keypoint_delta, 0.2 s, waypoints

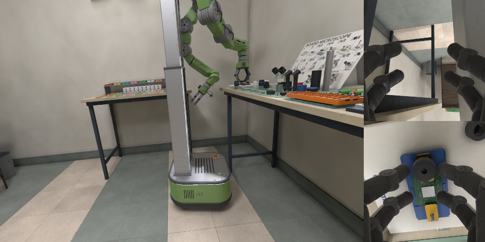R 478 71 1383, 0 100 0, 100 0 -6, 29, tips 18 -23 146, 18 22 146, -18 23 146, -18 -22 146. L 89 210 1411, -66 74 14, -20 0 -98, 49, tips 18 33 147, 18 -33 146, -18 -33 146, -18 33 146. Base. Camera 943, -2 26 97, 100 8 0

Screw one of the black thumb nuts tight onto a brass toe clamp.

R502500500495501498504501502t500500500i500500500m500499500r500500500 L500500500499500495501500504t500500500i500499500m500499500r500499500 B500500500
